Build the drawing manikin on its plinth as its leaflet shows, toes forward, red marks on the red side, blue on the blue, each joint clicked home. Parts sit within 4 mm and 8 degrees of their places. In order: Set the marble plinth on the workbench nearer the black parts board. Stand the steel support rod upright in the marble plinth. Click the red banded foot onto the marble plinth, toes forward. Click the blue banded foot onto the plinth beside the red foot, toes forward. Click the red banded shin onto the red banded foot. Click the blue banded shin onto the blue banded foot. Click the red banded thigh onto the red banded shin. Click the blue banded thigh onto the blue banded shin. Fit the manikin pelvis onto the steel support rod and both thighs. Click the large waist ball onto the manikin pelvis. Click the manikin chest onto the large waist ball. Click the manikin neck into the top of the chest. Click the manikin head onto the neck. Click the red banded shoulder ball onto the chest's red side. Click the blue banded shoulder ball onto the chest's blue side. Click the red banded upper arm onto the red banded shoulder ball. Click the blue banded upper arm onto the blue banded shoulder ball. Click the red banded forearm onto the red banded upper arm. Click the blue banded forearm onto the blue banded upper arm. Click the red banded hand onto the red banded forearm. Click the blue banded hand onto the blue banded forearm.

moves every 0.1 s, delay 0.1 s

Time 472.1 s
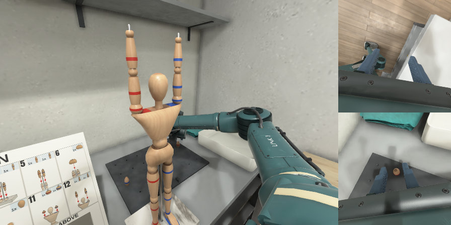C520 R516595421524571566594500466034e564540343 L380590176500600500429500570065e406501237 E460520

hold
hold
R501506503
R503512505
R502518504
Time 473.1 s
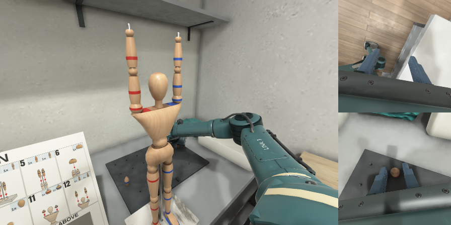C520 R517607423524571566594500466034e561544344 L380590176500600500429500570065e406501237 E460520

hold
hold
R500500500500500500466
hold
hold
hold
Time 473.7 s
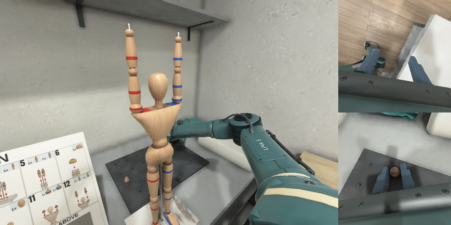C520 R517607423524571567594500466021e561544344 L380590176500600500429500570065e406501237 E460520

hold
hold
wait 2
R500490500
R500479498
R500471492500496500500
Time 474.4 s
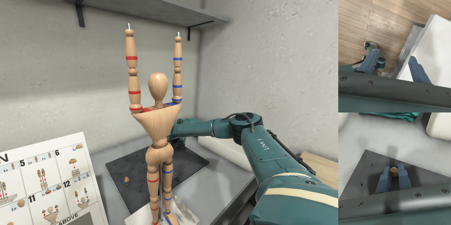C520 R517604423524571567594500466016e561544344 L380590176500600500429500570065e406501237 E460520

R500467484500491500500
R500464476500486500500
R500461469500483500500e540490483
R500460466499481500500e539493481
R500461466499481500500e536499480
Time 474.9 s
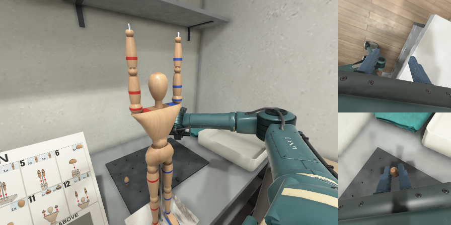C520 R517585411508570571599500488016e576539339 L380590176500600500429500570065e406501237 E460520

R500461466499481500500e532502480
R500460465500481500500
R500459465500481500500
R500460465499481500500
R500460465499481500500
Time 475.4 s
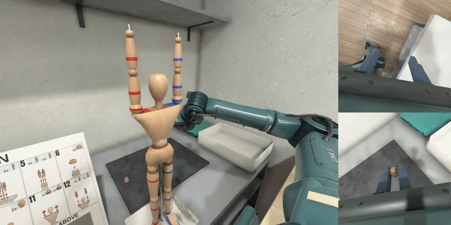C520 R517563392483570569597500524016e593540328 L380590176500600500429500570065e406501237 E460520

R500459464499481500500
R500459463499481500500
R499459463500480500500
R500460464500480500500
R500460464499481500500
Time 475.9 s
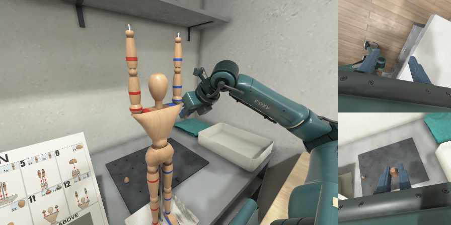C520 R517539370458570557580499560016e600542321 L380590176500600500429500570065e406501237 E460520

R500459463499481500500
R500458462499480500500
R501459463499481500500
R501459463499481500500
R500459462499480500500e491477504
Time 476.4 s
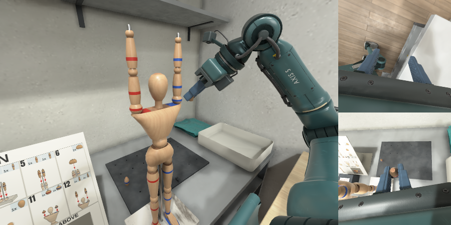C520 R518519351442571541557500582016e598538323 L380590176500600500429500570065e406501237 E460520

R501458461499480500500
R502458461500481500500
R502459462500481500500
R502459462499481500500
R501459461499481500500
